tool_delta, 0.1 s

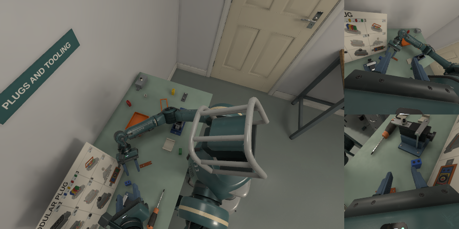R -199 1023 237, 27 69 -68, -93 0 -37, 50. L -142 679 83, -27 58 77, 80 -31 52, 55. Base. Camera 1096, 1 86 51, 100 -2 0

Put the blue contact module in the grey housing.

R512515502499490500500 L500500500 B500500500
